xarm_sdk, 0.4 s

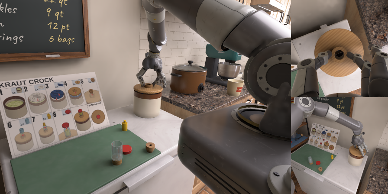R 779 -164 195, 31 -7 -95, -22 -97 0, 44, tips 0 -36 176, 30 95 176, 0 32 178, -30 94 176. Camera -83 398 472, 80 -50 -34, -52 -85 5
arm.set_servo_cartesian([779.2, -163.6, 194.6, 179.9, -18.6, -12.9])
arm.set_gripper_position(247)
arm.move_thumb(0.0, -35.5, 175.9)
arm.move_index(30.3, 95.0, 176.4)
arm.move_middle(0.0, 32.0, 178.1)
arm.move_ring(-30.3, 94.2, 176.3)

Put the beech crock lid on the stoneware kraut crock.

arm.set_servo_cartesian([778.8, -164.1, 184.9, 179.8, -18.7, -12.9])
arm.set_gripper_position(164)
arm.move_thumb(0.0, -20.0, 171.9)
arm.move_index(30.3, 94.9, 175.6)
arm.move_middle(0.0, 9.5, 171.2)
